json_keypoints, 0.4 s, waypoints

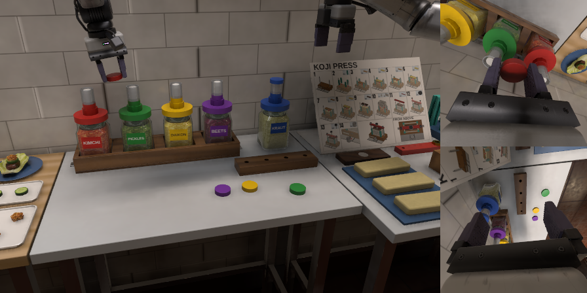R 160 -60 350, 0 1 -100, -98 17 1, 94. L 398 488 279, -1 -13 -99, 9 99 -13, 42. Base. Camera -560 677 515, 79 -43 -44, -47 -88 0
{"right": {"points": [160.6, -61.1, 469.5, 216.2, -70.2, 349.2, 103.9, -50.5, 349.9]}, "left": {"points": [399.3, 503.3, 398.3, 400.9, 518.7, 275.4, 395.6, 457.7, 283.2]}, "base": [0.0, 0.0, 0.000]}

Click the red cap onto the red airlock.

{"right": {"points": [160.7, -61.2, 469.5, 216.2, -70.4, 349.2, 104.0, -50.6, 349.9]}, "left": {"points": [450.7, 577.1, 384.4, 452.1, 586.2, 261.8, 447.2, 534.0, 269.3]}, "base": [0.0, -0.1, 0.000]}
